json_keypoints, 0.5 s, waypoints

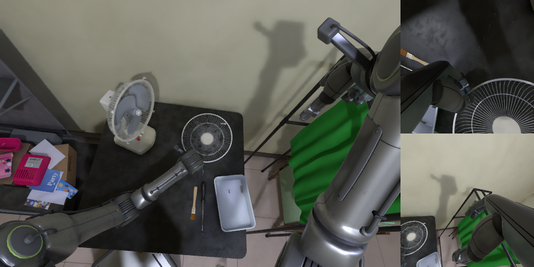R 741 87 771, 3 9 -100, 99 14 5, 91, tips 18 1 148, 28 108 149, 7 111 149, -12 47 79, -25 47 71. L 682 280 71, 77 19 -61, 58 21 79, 0, tips 22 -51 146, 27 -69 148, 9 -65 149, -12 -50 67, -26 -49 61. Camera 347 78 1097, 38 27 -88, 75 -65 12
{"right": {"points": [737.2, 75.9, 890.4, 686.2, 79.5, 768.5, 796.2, 94.8, 773.6], "thumb": [18.1, 0.5, 148.1], "index": [28.0, 107.9, 149.4], "middle": [7.5, 111.2, 149.1], "ring": [-11.8, 47.4, 78.7], "little": [-25.2, 46.7, 71.1]}, "left": {"points": [590.1, 257.6, 144.7, 688.2, 281.9, 79.3, 676.7, 277.8, 63.5], "thumb": [21.8, -51.4, 146.4], "index": [26.8, -68.5, 147.8], "middle": [8.9, -64.8, 148.6], "ring": [-12.1, -49.6, 67.2], "little": [-25.9, -48.9, 60.9]}}

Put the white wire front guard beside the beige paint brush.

{"right": {"points": [770.3, 66.0, 792.2, 739.4, 86.9, 669.5, 819.3, 125.3, 689.5], "thumb": [18.2, 6.6, 148.1], "index": [28.0, 104.5, 149.4], "middle": [7.5, 105.3, 149.1], "ring": [-11.8, 48.4, 78.7], "little": [-25.2, 45.7, 71.1]}, "left": {"points": [567.8, 249.4, 200.1, 661.3, 260.3, 125.1, 649.4, 251.7, 111.6], "thumb": [18.7, -85.3, 128.5], "index": [24.7, -52.2, 140.6], "middle": [5.4, -45.9, 137.1], "ring": [-12.0, -51.5, 66.3], "little": [-25.8, -49.8, 60.0]}}
